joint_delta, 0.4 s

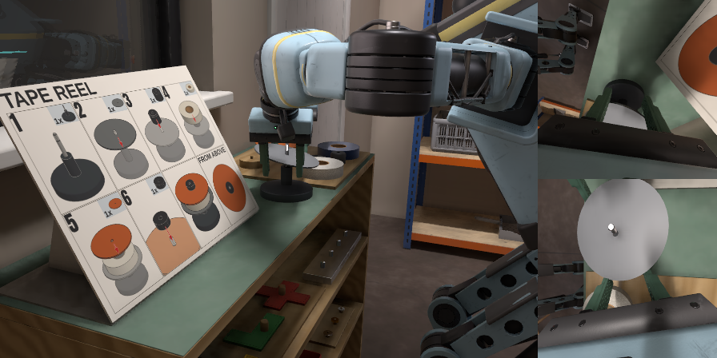R joints 118 1 -85 82 94 -76 156, 468 142 73, -9 34 -94, 97 25 -1, 53. L joints 136 73 -105 124 -78 69 -27, 433 277 73, 8 -33 -94, 97 24 0, 53. Torso joints 332. Base. Camera 100 1162 339, 36 -89 -29, -93 -38 1

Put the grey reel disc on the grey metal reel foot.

R486498490497489512497499 L496499473500485472496499 T501 B500500500
